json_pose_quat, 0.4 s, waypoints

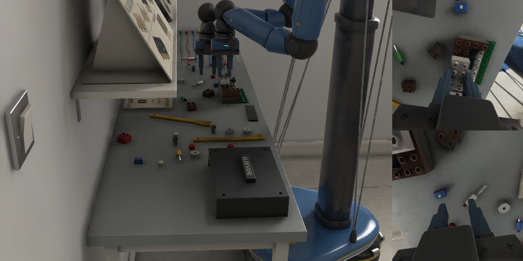R 371 -181 839, 0 0 -100, 100 1 0, 38. L 321 -50 875, 0 0 -100, -100 -1 0, 24. Base. Camera 531 1785 1505, -5 -91 -42, -100 6 -1
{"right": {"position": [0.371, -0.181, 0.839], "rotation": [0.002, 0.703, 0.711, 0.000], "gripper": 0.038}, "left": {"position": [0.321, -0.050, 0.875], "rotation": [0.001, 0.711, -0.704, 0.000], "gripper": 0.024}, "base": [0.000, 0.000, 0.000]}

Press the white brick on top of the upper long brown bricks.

{"right": {"rotation": [0.001, 0.705, 0.709, 0.000]}, "left": {"position": [0.320, -0.049, 0.866], "gripper": 0.013}, "base": [0.000, 0.001, 0.001]}
